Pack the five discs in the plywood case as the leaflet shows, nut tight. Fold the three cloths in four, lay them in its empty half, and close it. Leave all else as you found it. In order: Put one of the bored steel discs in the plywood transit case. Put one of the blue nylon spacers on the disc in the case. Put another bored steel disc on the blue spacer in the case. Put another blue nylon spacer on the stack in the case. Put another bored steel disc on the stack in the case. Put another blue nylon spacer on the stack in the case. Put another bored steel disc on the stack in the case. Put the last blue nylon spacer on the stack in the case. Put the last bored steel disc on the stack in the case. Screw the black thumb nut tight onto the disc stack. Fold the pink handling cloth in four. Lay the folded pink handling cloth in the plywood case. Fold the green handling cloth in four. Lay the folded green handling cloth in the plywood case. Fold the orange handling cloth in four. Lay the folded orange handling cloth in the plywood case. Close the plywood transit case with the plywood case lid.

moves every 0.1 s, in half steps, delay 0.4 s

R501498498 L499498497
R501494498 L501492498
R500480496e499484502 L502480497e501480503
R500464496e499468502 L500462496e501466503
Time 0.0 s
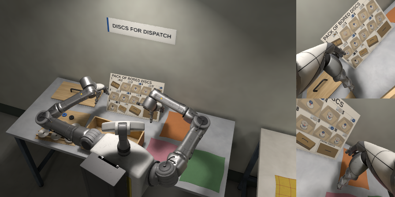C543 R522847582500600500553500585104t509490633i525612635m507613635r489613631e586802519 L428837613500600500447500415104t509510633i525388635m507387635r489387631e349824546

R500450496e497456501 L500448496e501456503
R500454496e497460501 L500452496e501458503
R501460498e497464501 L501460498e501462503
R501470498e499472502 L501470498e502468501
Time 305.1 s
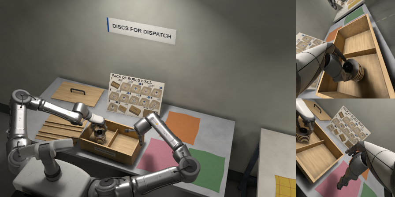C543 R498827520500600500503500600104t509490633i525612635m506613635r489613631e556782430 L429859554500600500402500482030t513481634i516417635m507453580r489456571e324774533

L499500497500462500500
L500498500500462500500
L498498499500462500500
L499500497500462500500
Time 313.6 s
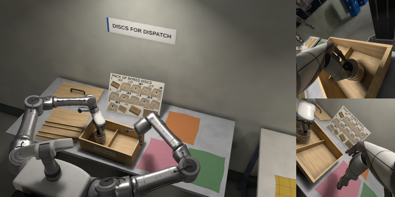C543 R498827520500600500503500600104t509490633i525612635m506613635r489613631e556781430 L429859553501600499441501581019t514475634i519429635m507451568r489454560e343786537

L499498497502524501500t510467489e530502501
L498496496502524501500t510467489
L498496499500524500500t510467489
L498498499500524500500t510467488
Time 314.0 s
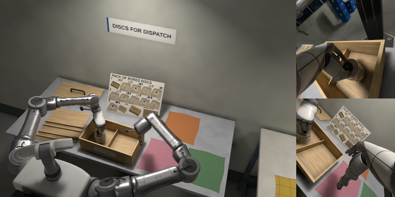C543 R498827520500600500503500600104t509490633i525612635m506613635r489613631e556781430 L429859553500600499457501590019t514475634i519429635m507451568r489454560e348788538

L499498497502522501500t510467488
L499496497502522501500t510467488
L498496499502524501500t510467489
L498498499502524501500t510467489e533498498
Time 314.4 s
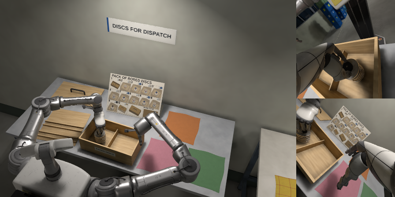C543 R498827520500600500503500600104t509490633i525612635m506613635r489613631e556781430 L429859553501600499473501596019t514475634i519429635m507451568r489454560e353788538

L498496499502524501500t511467489
L498496499500524500500t511467489
L498496499500524500500t511467489
L498496499502524501500t511467489
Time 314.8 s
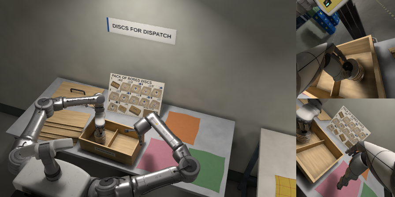C543 R498827520500600500503500600104t509490633i525612635m506613635r489613631e556781430 L429859553501600499488501599019t514475634i519429635m507451568r489454560e356789538

L498496499502524501500t511467488
L499496497502524501500t511467488
L498496499502524501500t511467488
L498496499502524501500t512467489
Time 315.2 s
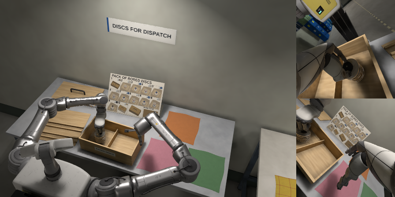C543 R498827520500600500503500600104t509490633i525612635m506613635r489613631e556781430 L429859553501600499508501600019t514475634i519429635m507451568r489454560e362789538

L498496499502522501500t512467489
L499496497502514501500t512467489
Lt512467488
Lt512467488
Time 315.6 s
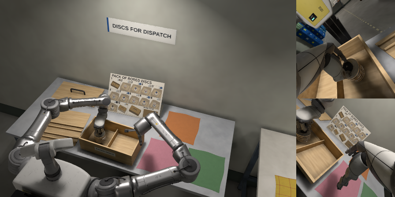C543 R498827520500600500503500600104t509490633i525612635m506613635r489613631e556781430 L429859553500600499526501597018t514475634i519429635m507451568r489454560e366790537

Lt512467488
Lt509475493i501525491
Lt504491499i500508498
Lt500501500i501500500
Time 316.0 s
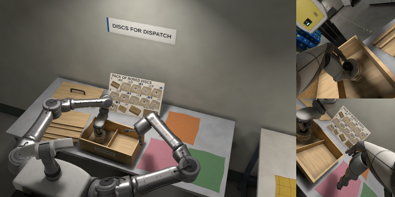C543 R498827520500600500503500600104t509490633i525612635m506613635r489613631e556781430 L429859553500600499534501594018t514475634i519429635m507451568r489454560e367790537

Li501499500
L500498500
Lt500500499i500499500
Lt500502500i501498500
Lt499506500i500493500m500501504r500501503
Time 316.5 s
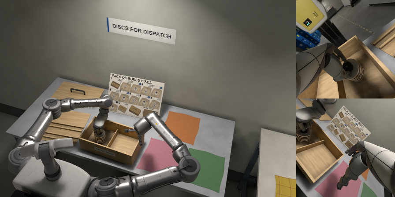C543 R498827520500600500503500600104t509490633i525612635m506613635r489613631e556781430 L429859553500600499534501594021t514477634i519427636m507451568r489454560e367790537

Li498491500m500501506r500501506
Lt499502500i497494500m500500506r500501507
L497498498i498498500m500500507r500501506
Li499500500m500500506r500501505
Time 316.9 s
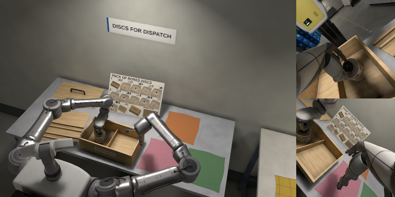C543 R498827520500600500503500600104t509490633i525612635m506613635r489613631e556781430 L429859553500600499534501594024t514478634i520425636m507451568r489454560e368790537

Lr500501504
Lm500500502r500501502
L497498498500498500500
L496498500501484498500e495496501
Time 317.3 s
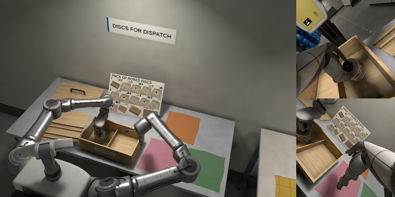C543 R498827520500600500503500600104t509490633i525612635m506613635r489613631e556781430 L429859553500600500533501594030t513482634i517417636m507452577r489455568e367790537

L496498500503470499500
L496496500503462499500
L498496499500462500500
L498498499498462499500
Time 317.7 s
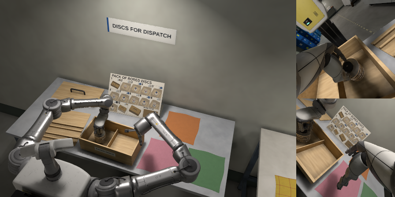C543 R498827520500600500503500600104t509490633i525612635m506613635r489613631e556781430 L429859553500600499532501595030t513482634i517417636m507453580r489457571e366789537

L498500499499462497500e471500502
L497498498501462498500
L497496498500464500500
L497498498498462499500
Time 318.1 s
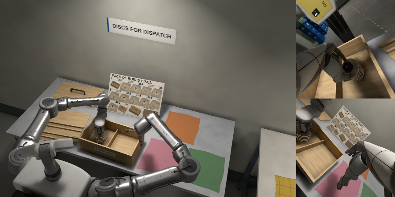C543 R498827520500600500503500600104t509490633i525612635m506613635r489613631e556781430 L429859553499600501505499600030t513481634i517417636m507453580r489457571e360789538

L498498499499462497500
L497498498501462498500e465494501
L497498498501462498500
L498498499501462498500
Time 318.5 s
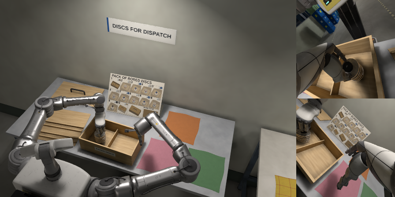C543 R498827520500600500503500600104t509490633i525612635m506613635r489613631e556781430 L429859553499600500478499598030t513481634i517417636m507453580r489457571e353788538

L498496499499462497500
L497500498499464497500e470492499
L497500498500464500500
L499498497500462500500
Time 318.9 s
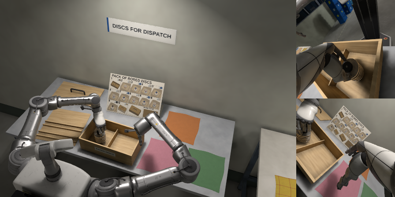C543 R498827520500600500503500600104t509490633i525612635m506613635r489613631e556782430 L429859553499600501451499587030t513481634i517417636m507453580r489457571e345786538

L499498497501462498500
L498498499501462498500
L498498499501462498500e473484494
L497498498501462498500
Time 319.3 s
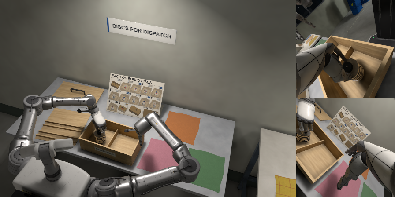C543 R498827520500600500503500600104t509490633i525612635m506613635r489613631e556781430 L429859553499600500429499571030t513481634i517417636m507453580r489457571e338783537

L499498497501464498500e481478494
L498498499501464498500
L498498499501462498500e490468494
L498496499501462498500
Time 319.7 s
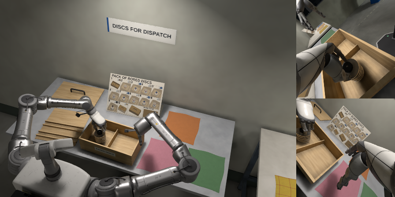C543 R498827520500600500503500600104t509490633i525612635m506613635r489613631e556781430 L429859554499600500412499548030t513481634i517417636m507453580r489457571e332779535

L499498497500462500500
L498500499500462500500
L498498499501462498500
L498498496501462498500
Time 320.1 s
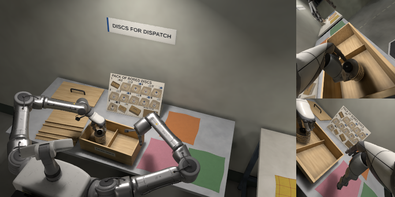C543 R498827520500600500503500600104t509490633i525612635m506613635r489613631e556781430 L429859554500600501402500522030t513481634i517417636m507453580r489457571e329772534

L498500496500462500500
L497502498500462500500
L498500499501462498500
L498498499502462497500
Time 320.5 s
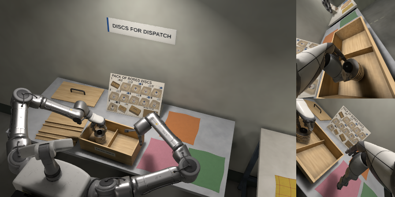C543 R498827520500600500503500600104t509490633i525612635m506613635r489613631e556782430 L429859554500600500400500494030t513481634i517417636m507453580r489457571e328768533

L498498499501462498500
L498498499500462500500
L501500498500462500500
L501500498501462498500
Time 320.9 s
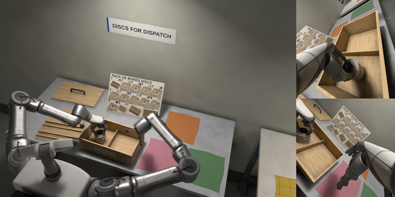C543 R498827520500600500503500600104t509490633i525612635m506613635r489613631e556782430 L429859554499600500406500467030t513481634i517417636m507453580r489457571e323777533

L499500497501462498500e510520506
L498498496502462501500
L498498499502464501500
L498500499500464500500
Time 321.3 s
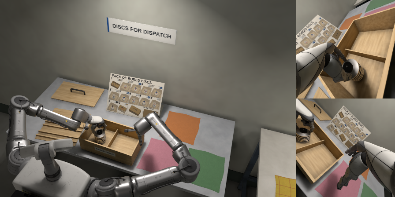C543 R498827520500600500503500600104t509490633i525612635m506613635r489613631e556782430 L429859554500600500419500441030t513481634i517417636m507453580r489457571e323784533

L499500497500462500500
L499498497502462501500
L498498499502466501500
L499498497500478500500e527500506
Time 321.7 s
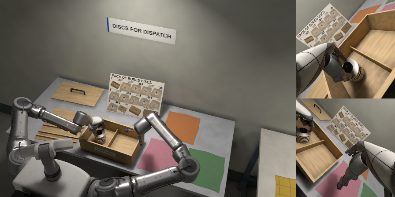C543 R498827520500600500503500600104t509490633i525612635m506613635r489613631e556782430 L429859554500600500438501421030t513481634i517417636m507453580r489457571e326787534

hold
L498498499
hold
Lt500499501i499502500
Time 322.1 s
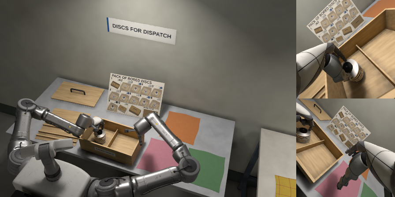C543 R498827520500600500503500600104t509490633i525612635m506613635r489613631e556781430 L429859554501600500460501408030t513481634i517417636m507453580r489457571e331789535

Lt501496501i500505500
Li500505500
Lt501495500i500506500
Lt501495500i500506500
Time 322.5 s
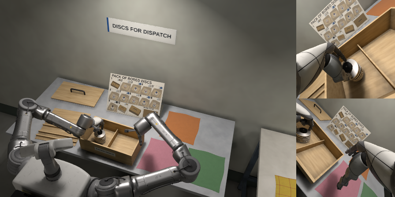C543 R498827520500600500503500600104t509490633i525612635m506613635r489613631e556781430 L429859554501600500462501408030t513481634i517417636m507453580r489457571e331789535

Lt501495500i500506500
Lt500500499i500506500
Lt501488497i501512497m500500499r500500499
Lt502474493i503524492m500500496r500500497
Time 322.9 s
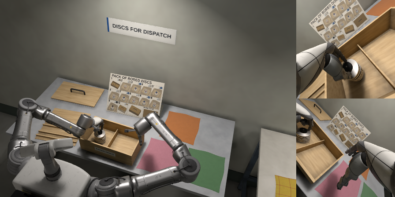C543 R498827520500600500503500600104t509490633i525612635m506613635r489613631e556781430 L429859554500600500462501408022t514477635i516424636m507453580r489457571e331789535

Lt504464488i506532486
Lt504465488m500500497r500500497
Lt504464488i506533487m500500497r500500497
Lt503465488m500500497r500500497
Lt503465488m500500497r500500497
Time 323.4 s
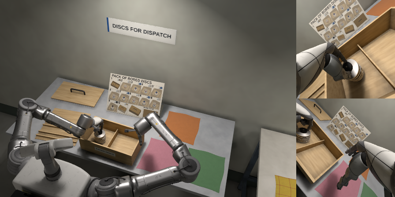C543 R498827520500600500503500600104t509490633i525612635m506613635r489613631e556781430 L429859554500600500462501408018t514475634i516428635m507452577r489457569e331789535

Lt503465487i505533486m500500497r500499497
L499498497500502500500t504465487m500500497r500499497
L501498498499510502500t503465488m500500497
L501498498499518502500t504466488m500499497r500499498
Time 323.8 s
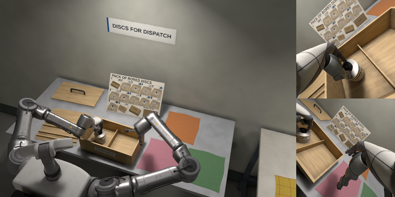C543 R498827520500600500503500600104t509490633i525612635m506613635r489613631e556781430 L429859554500600500462501408018t514474634i517428636m507452573r489456565e331789535

L500498496500524500500t504465488
L500500496500524500500t504465487r500499499
L499498497500524500500t504465488r500499499
L499498497500524500500t504465487
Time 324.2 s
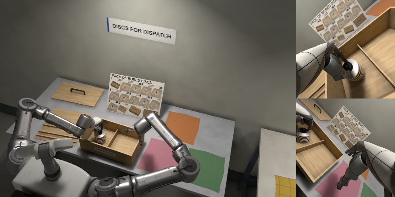C543 R498827520500600500503500600104t509490633i525612635m506613635r489613631e556781430 L429859554500600500458500409018t515474634i518428636m507452569r489455562e330788535

L499498497498524499500t504465487
L499498497498524499500t504465487
L502498497500524500500t504465488
L502498497500524500500t504465488e496488500
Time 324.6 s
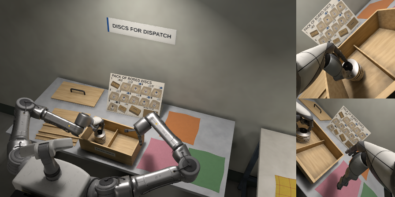C543 R498827520500600500503500600104t509490633i525612635m506613635r489613631e556781430 L429859554499600500442500418018t515474634i518428636m507451568r489454560e327787534

L499498497500524500500t505465488
L499498497498524499500t505465487
L499498497498524499500t505465487
L500498496500524500500t505465487
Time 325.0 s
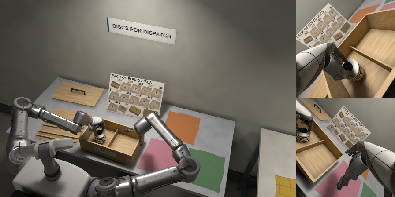C543 R498827520500600500503500600104t509490633i525612635m506613635r489613631e556781430 L429859554499600500429500430018t515474634i518428636m507451568r489454560e324785533

L500498496500524500500t505465487
L499498497500524500500t505465487e504480500
L499498497500524500500t505465487
L499498497500524500500t505465488
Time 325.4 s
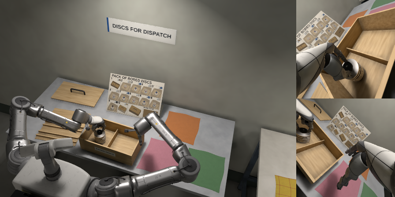C543 R498827520500600500503500600104t509490633i525612635m506613635r489613631e556781430 L429859554499600500418500443018t515474634i518428636m507451568r489454560e323782533

L499498497498524499500t505465488
L499498497498524499500t506465488
L499498497500522500500e521466503
L500498496500522500500
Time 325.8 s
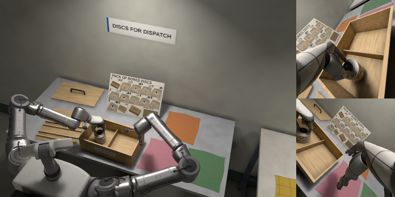C543 R498827520500600500503500600104t509490633i525612635m506613635r489613631e556781430 L429859554499600500409500459018t515474634i518428636m507451568r489454560e323778533

L500498496500524500500
L500498496499524502500
L499498497499524502500
L499498497500524500500
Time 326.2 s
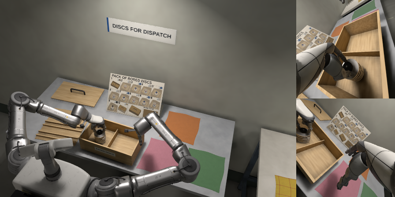C543 R498827520500600500503500600104t509490633i525612635m506613635r489613631e556781430 L429859554500600500403500475018t515474634i519428636m507451568r489454560e325771533

L499498497502524501500
L499498497502524501500
L499498497499524502500
L499498497499524502500
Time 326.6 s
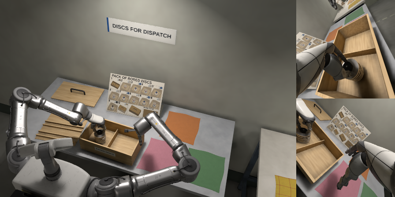C543 R498827520500600500503500600104t509490633i525612635m506613635r489613631e556781430 L429859554500600500400500493018t515474634i519428636m507451568r489454560e331763533

L499498497500524500500
L499498495500524500500
L499498495500524500500
L499498497500524500500
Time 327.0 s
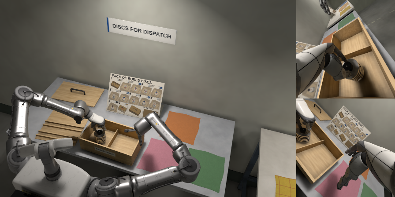C543 R498827520500600500503500600104t509490633i525612635m506613635r489613631e556781430 L429859554500600500401500510018t515474634i519428636m507451568r489454560e332766534

L499498497500524500500
L499498497499524502500
L499498497499524502500
L499498497500524500500e522516506
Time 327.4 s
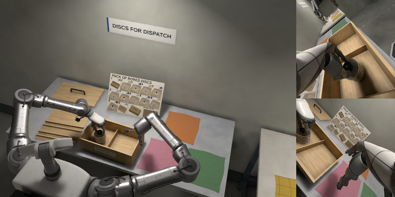C543 R498827520500600500503500600104t509490633i525612635m506613635r489613631e556781430 L429859554500600500404500528018t514474634i519428636m507451568r489454560e331773535

L498498496500524500500t508465487
L498498496500524500500
L499498497499524502500t508464487
L499498497499524502500t508465487
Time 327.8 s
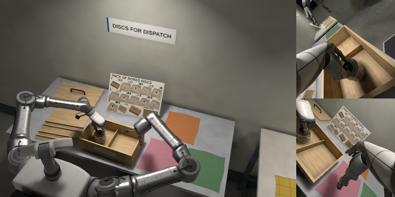C543 R498827520500600500503500600104t509490633i525612635m506613635r489613631e556781430 L429859554500600500410500544018t514474634i519428635m507451568r489454560e333777536

L499498497500524500500t508465487
L498498496500524500500t508465487
L498498496500524500500t509465487
L499498497502522501500t509465487
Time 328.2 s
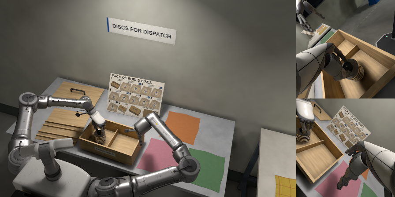C543 R498827520500600500503500600104t509490633i525612635m506613635r489613631e556781430 L429859554500600500420500560018t514474634i519428635m507451568r489454560e337780536

L499498497502522501500t509465487
L499498497500524500500t509465487e532508505
L499498497499524502500t509465487
L499498497501524503500t509465487
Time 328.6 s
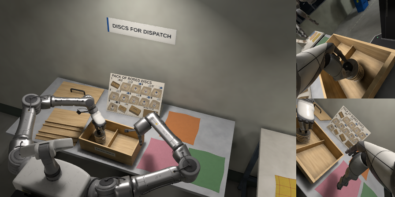C543 R498827520500600500503500600104t509490633i525612635m506613635r489613631e556781430 L429859553500600500431500573018t515474634i519428636m507451568r489454560e340783537

L498498496502524501500t509465487
L498498496500524500500t509465487
L498498499500524500500t510464487
L499498497502524501500t510464487
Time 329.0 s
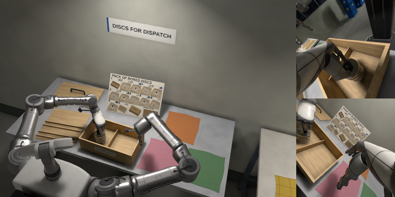C543 R498827520500600500503500600104t509490633i525612635m506613635r489613631e556781430 L429859553500600500445500583018t514474634i519428635m507451568r489454560e345784538

L499498497502524501500t510465487
L498498499501524503500t510464487
L499498497499524502500t510465487e532502500
L499498497500524500500t510465487
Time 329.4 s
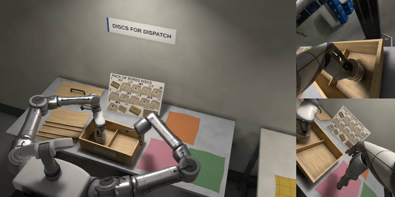C543 R498827520500600500503500600104t509490633i525612635m506613635r489613631e556781430 L429859553500600500461500592018t515474634i519428636m507451568r489454560e350786538

L498498499502524501500t510464487
L497498498502524501500t511464487
L498498496502524501500t511465487
L498498499502524501500t511465487
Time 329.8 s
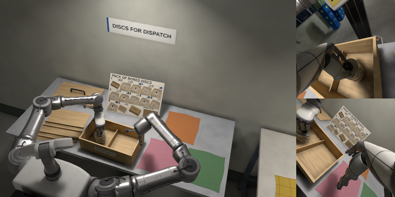C543 R498827520500600500503500600104t509490633i525612635m506613635r489613631e556781430 L429859553500600499477501597018t514474634i519428635m507451568r489454560e355786538

L498498499500524500500t511464487
L499498497500524500500t511465487e532498497
L499498497502524501500t511465487
L498498499502524501500t511465487
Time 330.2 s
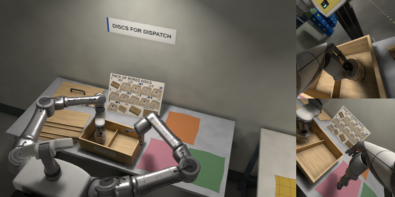C543 R498827520500600500503500600104t509490633i525612635m506613635r489613631e556781430 L429859553500600500495500600018t515474634i519428636m507451568r489454560e359787538

L498498499502524501500t511465487
L497498498502522501500t512465487
L498498499502514501500t512465487
Lt512465487
